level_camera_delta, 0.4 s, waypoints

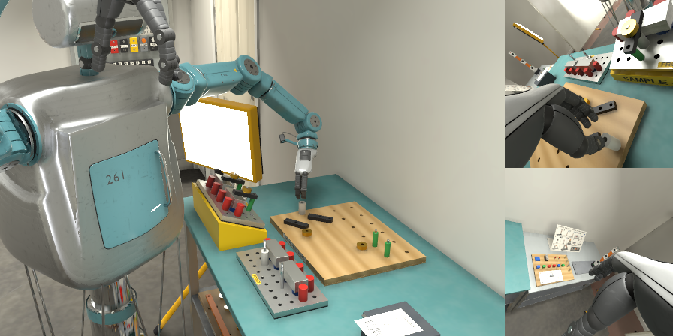R -141 106 597, 0 100 0, 84 0 -54, 96, tips 15 -12 123, 21 106 124, 4 106 125. L 145 670 1474, 0 100 -1, 11 1 99, 24, tips 15 -27 124, 24 -66 126, 7 -66 125. Base. Camera 767, -1 37 93, 100 2 0

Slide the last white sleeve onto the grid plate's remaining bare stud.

R499500500 L501513504501500500501t500500500i500500500 B500500500
